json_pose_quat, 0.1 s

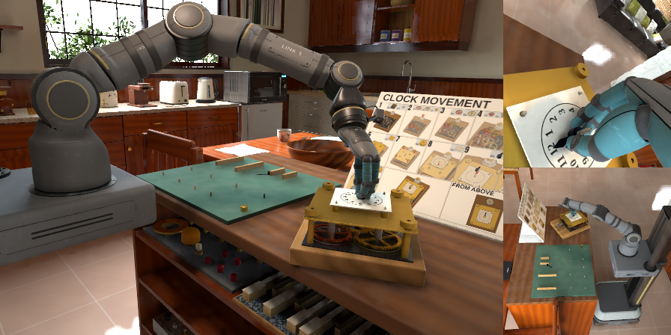R 428 -381 113, -1 0 -100, -58 -81 1, 7, tips 13 28 105, 20 47 106, 6 48 105. Base. Camera -142 -713 323, 65 71 -26, 74 -67 1
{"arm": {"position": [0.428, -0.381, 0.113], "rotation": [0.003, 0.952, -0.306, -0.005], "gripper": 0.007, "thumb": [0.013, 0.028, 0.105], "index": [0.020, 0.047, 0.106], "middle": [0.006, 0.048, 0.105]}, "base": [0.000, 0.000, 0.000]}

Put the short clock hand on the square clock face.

{"arm": {"gripper": 0.004, "thumb": [0.013, 0.029, 0.104]}}
